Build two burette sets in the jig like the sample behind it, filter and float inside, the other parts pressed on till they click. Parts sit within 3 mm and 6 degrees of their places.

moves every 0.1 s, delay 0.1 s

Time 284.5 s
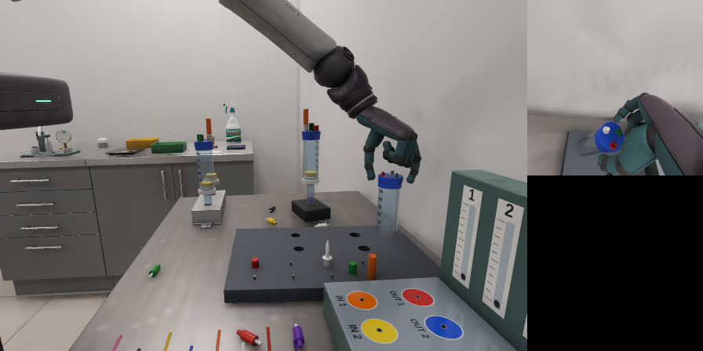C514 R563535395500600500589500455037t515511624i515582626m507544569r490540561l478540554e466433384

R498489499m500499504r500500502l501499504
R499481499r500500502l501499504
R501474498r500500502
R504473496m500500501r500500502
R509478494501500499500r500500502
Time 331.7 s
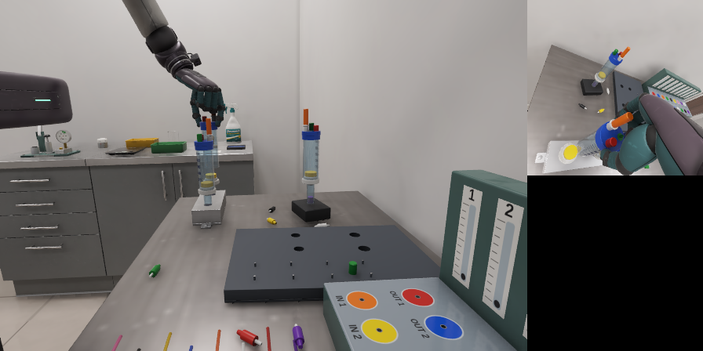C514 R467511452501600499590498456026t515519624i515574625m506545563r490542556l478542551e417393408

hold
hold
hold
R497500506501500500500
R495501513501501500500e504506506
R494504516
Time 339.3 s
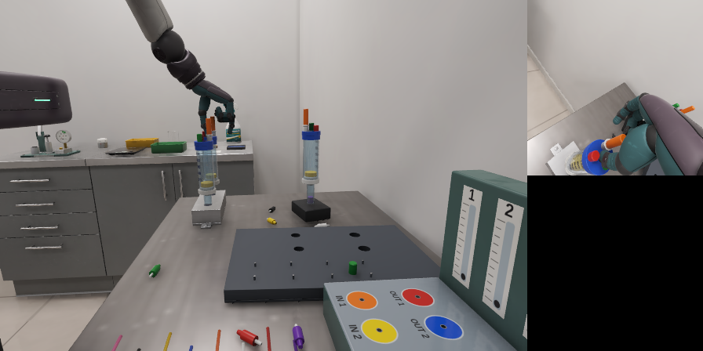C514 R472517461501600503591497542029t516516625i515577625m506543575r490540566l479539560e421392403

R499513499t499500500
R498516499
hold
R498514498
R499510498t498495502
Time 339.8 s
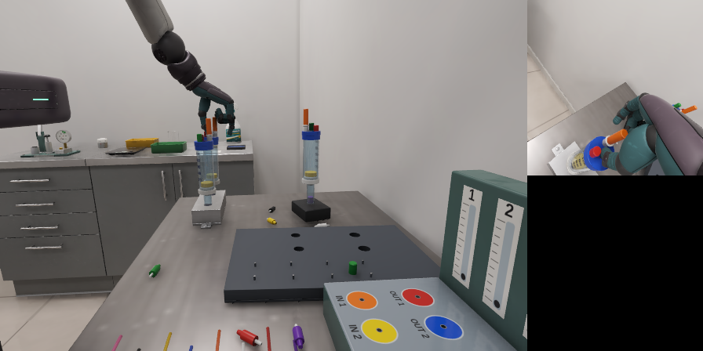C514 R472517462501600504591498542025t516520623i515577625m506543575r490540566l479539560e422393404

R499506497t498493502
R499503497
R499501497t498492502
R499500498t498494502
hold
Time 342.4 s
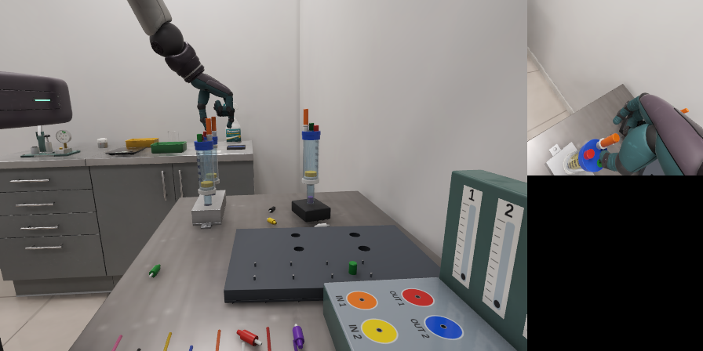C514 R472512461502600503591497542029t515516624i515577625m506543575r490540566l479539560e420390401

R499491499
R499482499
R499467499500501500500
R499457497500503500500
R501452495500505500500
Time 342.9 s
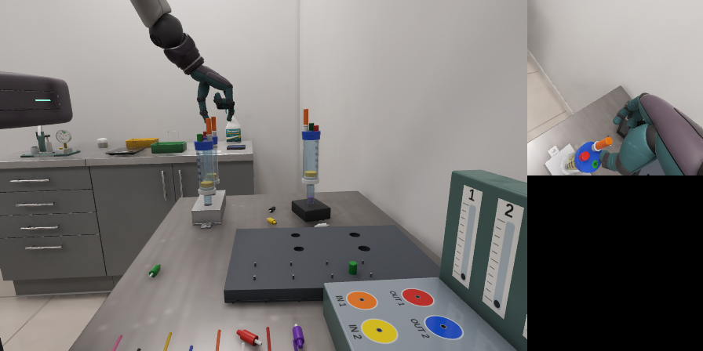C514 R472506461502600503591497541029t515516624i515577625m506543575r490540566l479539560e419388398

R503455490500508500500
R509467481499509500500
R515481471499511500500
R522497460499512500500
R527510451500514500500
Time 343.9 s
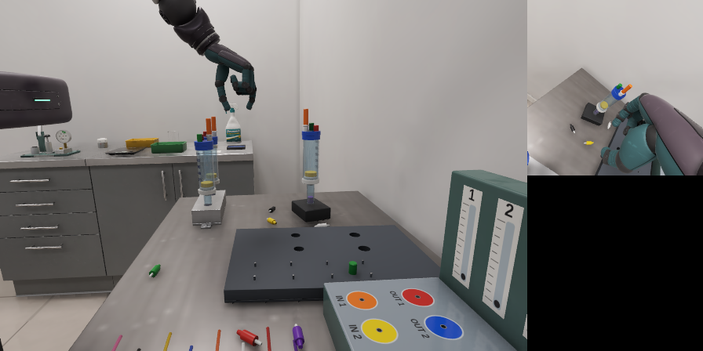C514 R489501434502600501600497509018t515524624i515570625m506543575r490540566l479539560e418383387

R530533445500516499500t500502500i500497500m500500499r500501500l501500500
R529533446500516499500t500503499i500496499
R529534446500516499500t501508498i501491498m500500498r500501498l500500498
R529535447499516499500t500501500i500499500m500500501r500499500l499500500
R530535446499516500500t500504499i500496499m500500499r500500499l500500499
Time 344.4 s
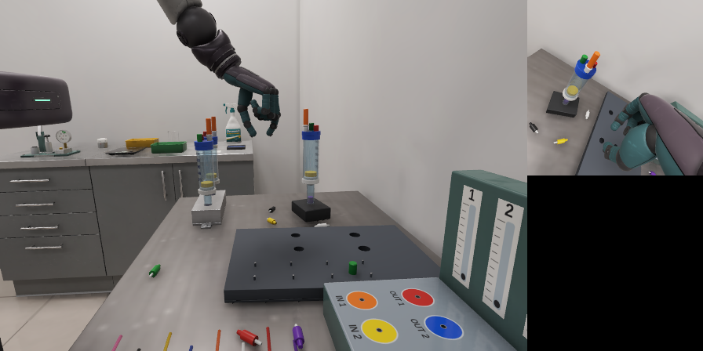C514 R502515413504600500599497487008t516530623i516563624m506543573r490541565l479539559e427389393

R529536446499516500500t499498501i499502501m500500501r500500501l500500501
R529536447500516499500t500505499i500495499m500500499r500500499l501500499
R529536447500516499500t500499501i500501501m500500501r500500501l500500501
R529536447499516499500t501505499i501495499m500500499r500500499l500500499
R529536448499516499500t500496501i500504501m500500501r500500501l500500501
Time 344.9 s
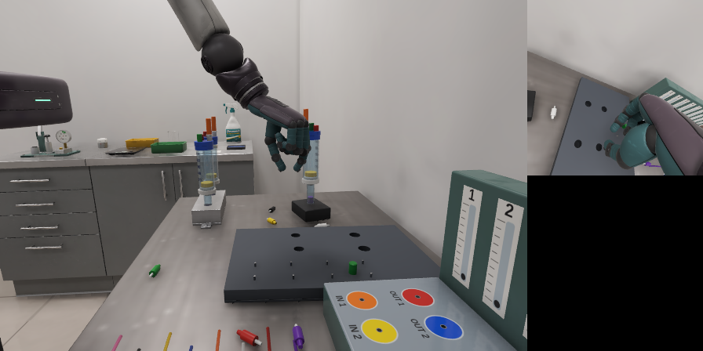C514 R515530392504600499594496465006t515531623i516562625m507543573r490540565l479539559e440401396

R529537448499516499500i499504501
R528537448500516499500
R528538449500516499500
R526537451500515499500
R524536456499514500500
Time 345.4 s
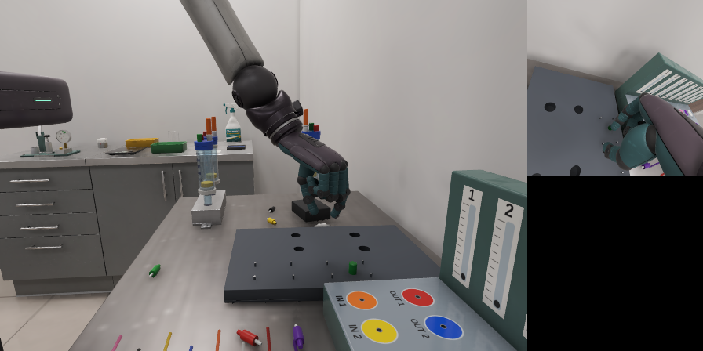C514 R527545371504600497584496446011t515528624i515565626m507543574r490540566l479539559e455417392

R519534463499512500500
R514531472500510500500
R508526483500507499500
R504521491
R501513496
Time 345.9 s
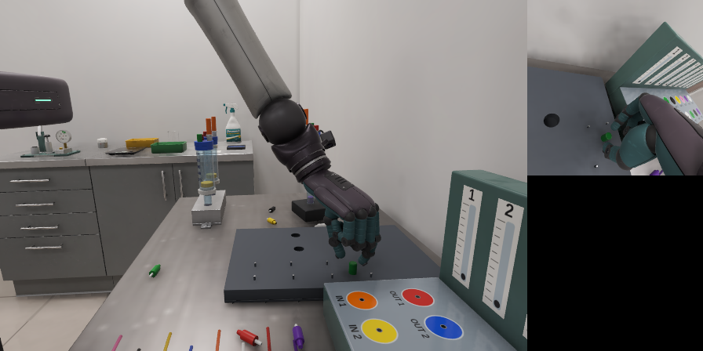C514 R535558359503600497575495434011t515528624i515565626m507543574r490540566l479539559e465431384

hold
hold
hold
hold
R498500501t500502500i500497499
Rt500507499i501492498m500500499r500500498l500500499
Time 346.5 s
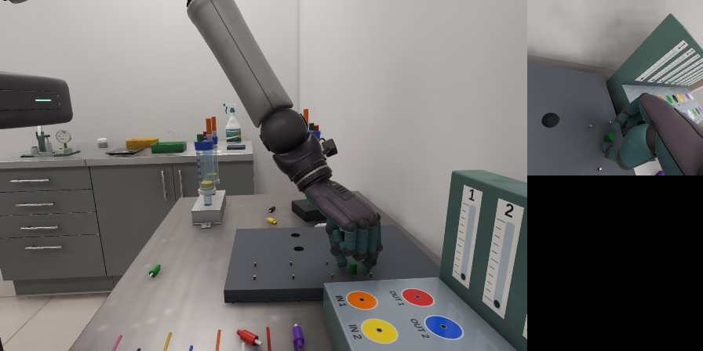C514 R535561359504600496574495433011t515528624i515565626m507543574r490540566l479539559e466435385

Rt500504500i501495500m500500501r499500500l501500500
R499499500t500503501i500498501
Rt500502501i500499501r500500501l500500501
Rt500503500i500496500
Rt500505500i501495500
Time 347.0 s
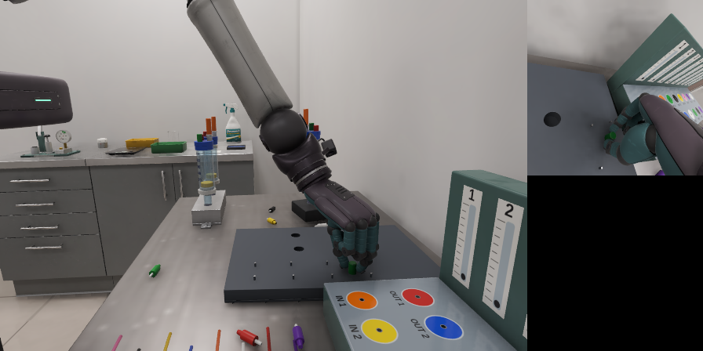C514 R535561359504600496574495433003t515534625i516560626m507543575r490540566l479539560e466435385

Rt500502499i500498499
Rt500508497i501494497m500500498r500500499l500500499
Rt501514495i502488495m500500497r500500497l501500497
Rt502516495i503485495m500500497
R498498500m500500497r500500497l501501497
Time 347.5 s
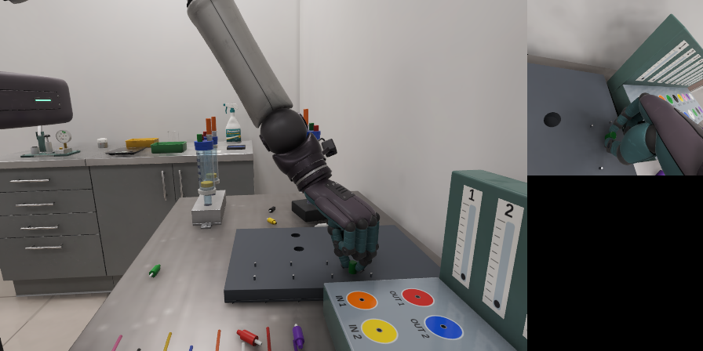C514 R535561359504600496574495433000t515536624i516558625m507543573r490540564l479539558e466435385

R497491501m500500497r500500497l501500497e499492495
R496481503500499500500m500500497r500500497l500500498
R490469511500497500500i501485494m500500497r500500497l500500498
R483460520500495500500
R476455532500493500500m500500497r500501497l500501498
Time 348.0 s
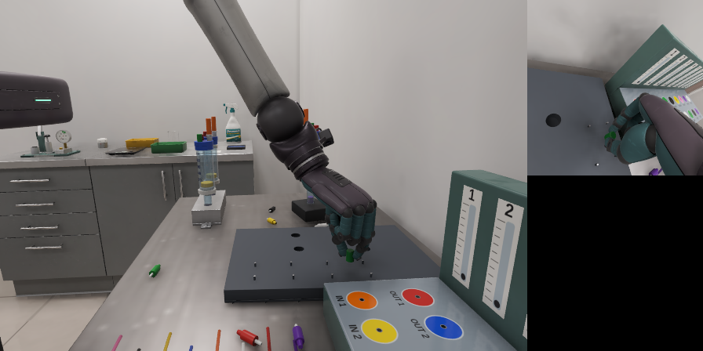C514 R533555361504600496575495435000t515536624i516557625m507544568r490540560l479540554e465430384

R471453539500493500500
R467454544500492500500m500500497l500501498
R465455546500492500500m500500497r499501498
R463457547500492500500e464457508
R462458549500492501500e463460504
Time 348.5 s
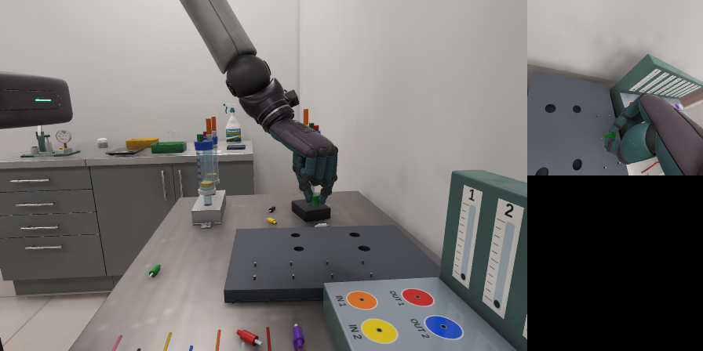C514 R522536378505600497582494443000t515536624i516557625m507544564r490541557l478541552e452412392

R462460549500492501500m500501499r500502499l500501499e463463502
R462461550500492501500e463466501
R462463551500492500500e464469500
R461464552500492500500
R461465552501492500500
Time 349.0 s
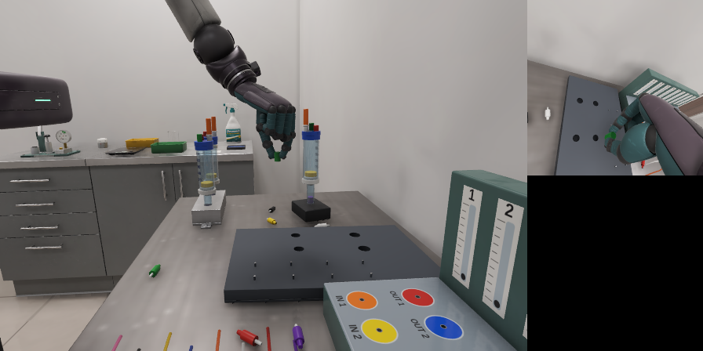C514 R506521398505600497588494452000t515536624i516557625m507545563r490543556l478542551e437396393

R461465552501492500500
R460467552500492500500
R460468553500492500500
R459470554500492501500
R459471554500492501500
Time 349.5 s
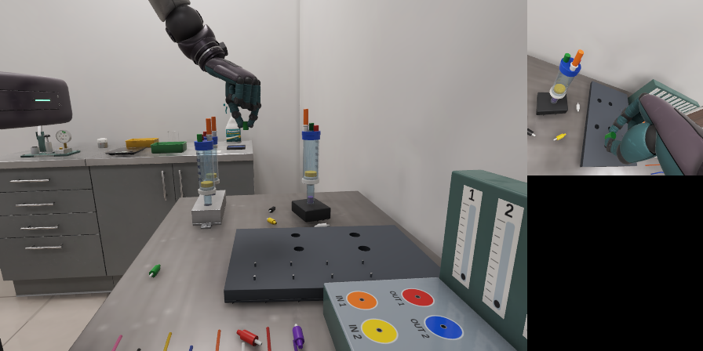C514 R491507419505600498592494462000t515536624i516557625m507545563r490543556l478542551e423387392

R459473555500492501500
R458476556500492500500
R458481556500492500500
R460486554500492500500
R465496547500493500500
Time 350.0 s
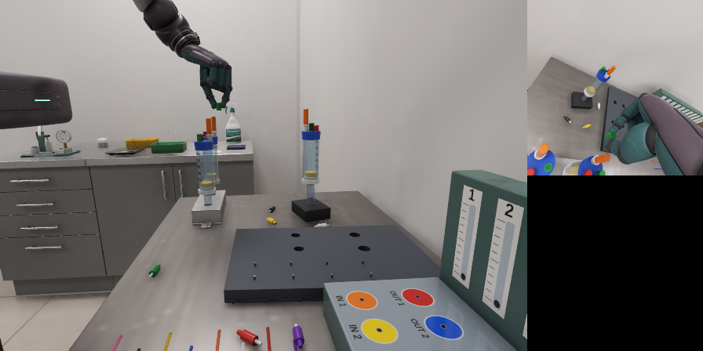C514 R474498442505600498596494473000t515536624i516557625m507545563r490543556l478542551e414384393

R471506538500494500500
R480513525501496500500
R488515515501497500500
R494511507
R497506502
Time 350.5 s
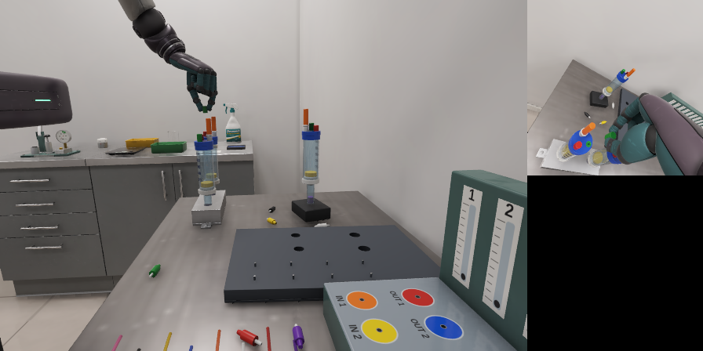C514 R464501454505600499598494480000t515536624i516557625m507545563r490543556l478542551e413386400

hold
hold
hold
R501504501
R502508502
R501516502
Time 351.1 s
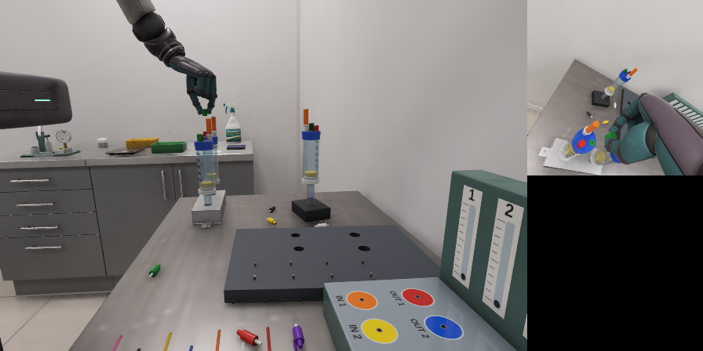C514 R464502455505600499598495480000t515536624i516557625m507545563r490543556l478542551e413387401

R500523501
R499525500500500499500
R499524499
R499519499e507511512
R499515499
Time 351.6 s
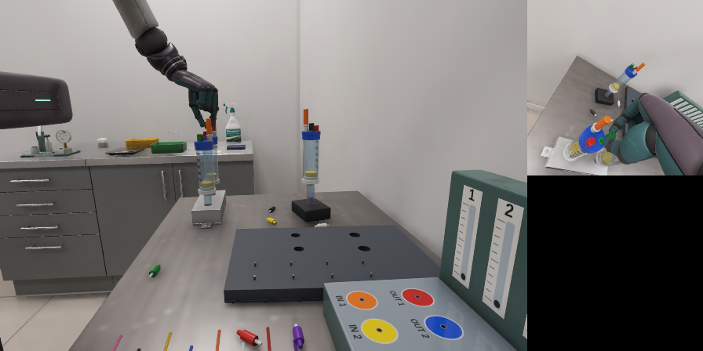C514 R465511456506600499598494480000t515536624i516557625m507545563r490543556l478542551e415392406

R499511499
R499509499
hold
hold
hold
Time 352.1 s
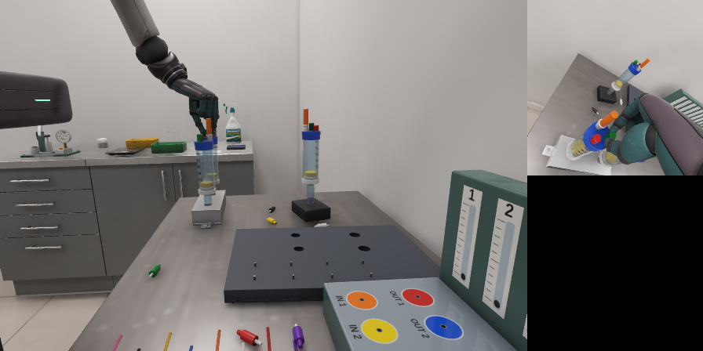C514 R465515456506600499598494480000t515536624i516557625m507545563r490543556l478542551e417394409

hold
Rt501507498i501493498
Rt499500500i500499500
Rt500498500i500502500
Rt500496500i499504500
Rt500494500i499507500m500500502r500499502l500499501
Ri499506500m500497504r500496504l501497503
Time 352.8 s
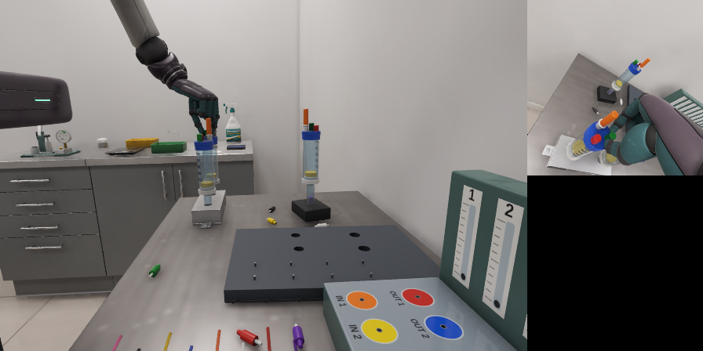C514 R465515456506600499598494480004t515533624i516560626m507545563r490543556l478542551e417394409

Rm500499507r500499505l500499504
Rm500500504r500499503l500499503
Rm499500503r500501505l501499505
Rm499500502
R499498499l501500504
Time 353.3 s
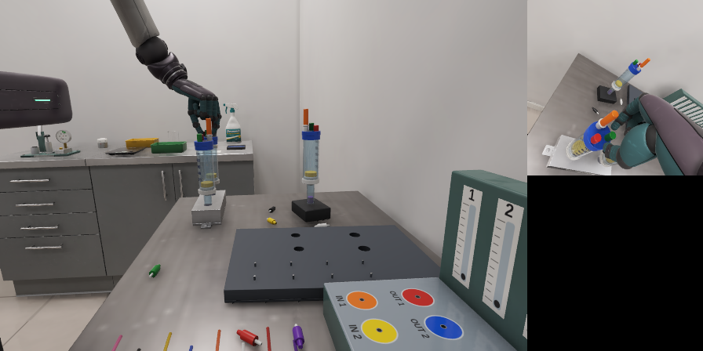C514 R465515456506600499598494480011t515528625i515566626m507543569r490541561l478539556e417394409

R499494499m500500502r500500502l500500502
R501490498t500489500i500511500m500500502
R503487498501500500500t500488500m500500502r500499501
R507486496503500501500m500500502r500499501
R513486495505500503500m500500502
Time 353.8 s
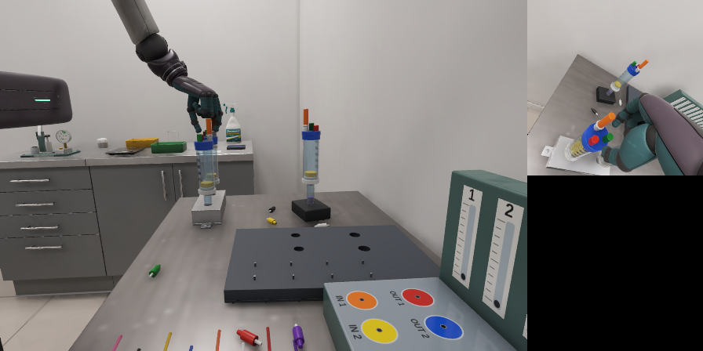C514 R465513456506600499598494480023t515520625i515574626m506543572r490541565l478539560e416393408

R518489493506500504500i500501500m500501502
R520492493506500504500
R517497493505500503500
R512501495
R506503497502500501500
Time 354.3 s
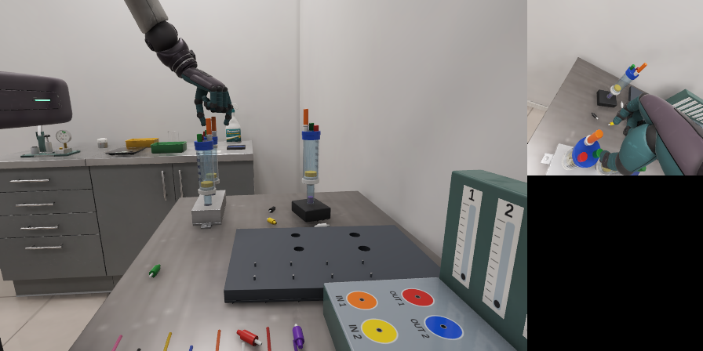C514 R471509454501600506598500480029t515516625i515577626m506544574r490540566l478539560e419390402

hold
hold
hold
hold
R500501499
R500503499
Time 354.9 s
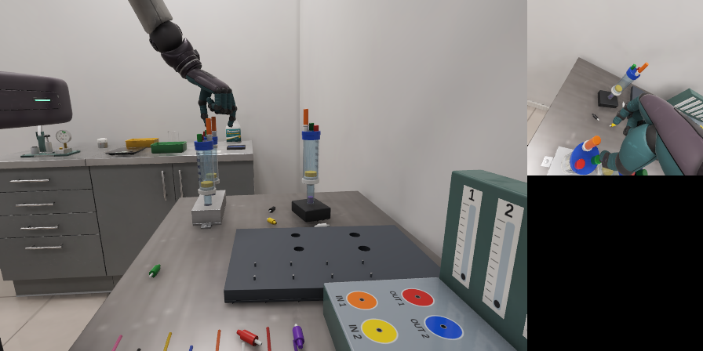C514 R473510454500600508598501480029t515516625i515577626m506544574r490540566l478539560e420391402

R500506499
R499507499
R498505497
R497502495
R497502495
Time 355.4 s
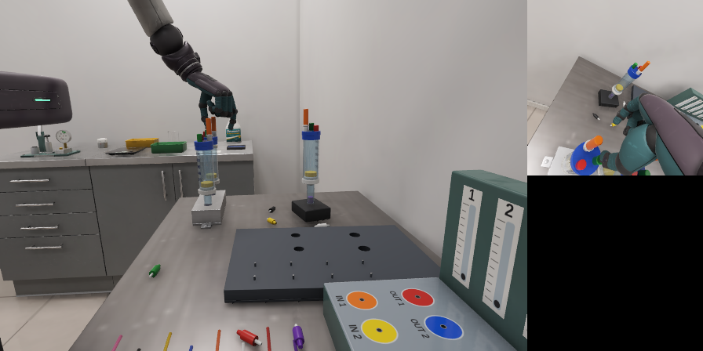C514 R473512453500600508598501480029t514516624i515577626m506544574r490540566l478539560e420391403

Rt501500500
R498502498500500499500
hold
hold
hold
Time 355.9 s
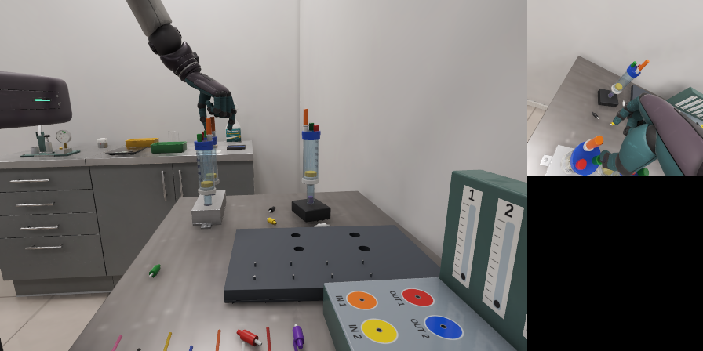C514 R473512453500600508598501480029t515516624i515577626m506544574r490540566l479539560e420391402

R499505499
R499508499t501499500
R499511499
R499513499
R500513499
Rt502500501
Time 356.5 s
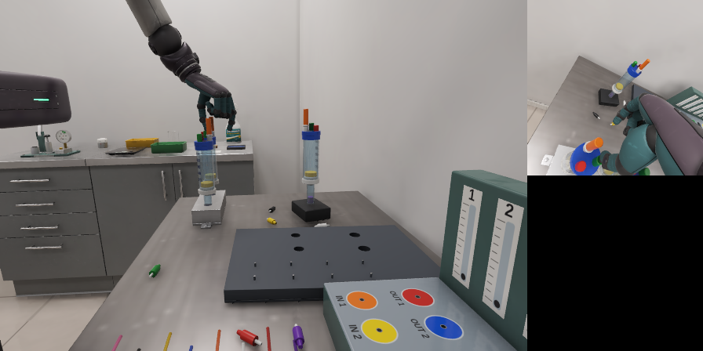C514 R473513453500600508598502480030t514516624i515577626m506544574r490540566l479539560e420391403

R499509499
R498505498
R498502498499500498500t502500502
R499501498
R499500498
